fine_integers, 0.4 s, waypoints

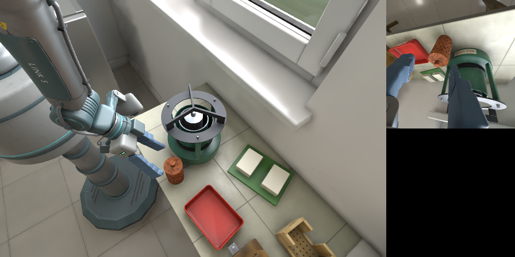R 434 -106 991, 53 10 -84, -19 98 0, 72. Camera 568 -368 1510, -6 55 -83, 100 9 -2
43412,-10612,99129,-2425,25582,730,7200

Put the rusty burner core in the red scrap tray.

47864,-10181,95021,-2425,25581,729,7200
